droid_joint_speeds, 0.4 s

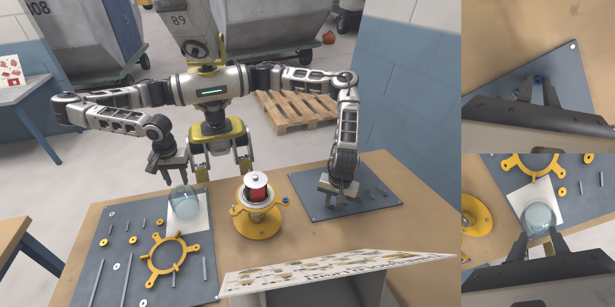R joints 112 47 -109 119 -78 81 -102, 378 -168 159, 0 0 -100, -17 -98 0, 45. L joints 92 53 -115 82 -85 67 -12, 488 339 14, 0 0 -100, -64 -77 0, 20. Torso joints 369. Base. Camera 928 -24 676, -78 6 -63, 16 98 -10

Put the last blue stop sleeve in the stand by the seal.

[0.00, 0.00, 0.00, 0.00, 0.00, 0.00, 0.00, 0.59, 0.03, 0.01, 0.01, 0.02, 0.01, 0.03, 0.00, 1.00, 0.000, 0.000, 0.000, 0.000]
